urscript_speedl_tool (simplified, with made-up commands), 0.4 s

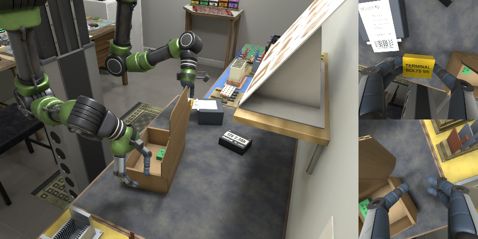R -101 559 523, 31 91 -26, -65 0 -76, 36, tips 0 -27 145, 12 26 147, -12 26 146. L 48 549 929, 4 100 4, -19 5 -98, 55, tips 0 36 145, 12 -36 147, -12 -36 147. Base. Camera 691, 1 57 82, 100 -3 0

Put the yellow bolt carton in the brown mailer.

right: speedl(in_tool([-0.001, 0.001, 0.000, 0.00, 0.00, 0.00]), a=5)
right: rq_move(183)
right: set_thumb([0.000, 0.000, 0.000])
right: set_index([0.000, 0.000, 0.000])
right: set_middle([0.000, 0.000, 0.000])
left: speedl(in_tool([-0.125, 0.183, 0.003, 0.02, -0.03, 0.08]), a=5)
left: rq_move(174)
left: set_thumb([0.000, 0.000, 0.000])
left: set_index([0.000, 0.000, 0.000])
left: set_middle([0.000, 0.000, 0.000])
set_base([0.000, 0.000, 0.000])
